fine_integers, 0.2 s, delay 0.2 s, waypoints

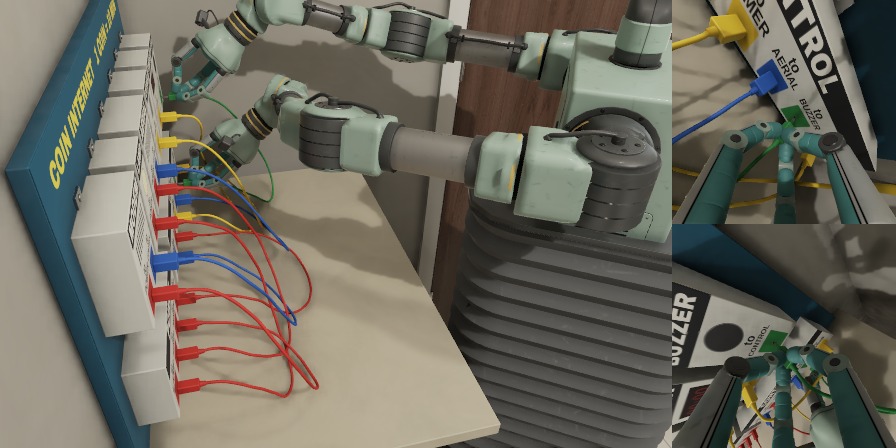R 778 52 1111, 63 42 -65, -53 -38 -76, 5, tips 0 -6 145, 12 5 145, -11 5 146. L 742 95 951, 64 46 -61, 50 35 79, 4, tips 0 5 144, 11 -4 146, -13 -4 145. Base. Camera 148 862 1504, 29 -76 -58, -93 -36 0
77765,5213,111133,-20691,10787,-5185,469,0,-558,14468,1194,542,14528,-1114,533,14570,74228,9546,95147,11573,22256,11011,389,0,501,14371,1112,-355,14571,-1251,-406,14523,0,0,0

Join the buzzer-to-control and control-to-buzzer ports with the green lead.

78406,5592,111100,-20682,10794,-5204,0,0,-480,14335,-797,211,13425,980,184,13448,74884,10171,95137,11568,22252,11015,0,0,-156,13928,-518,357,13581,273,210,13638,-8,-17,-4
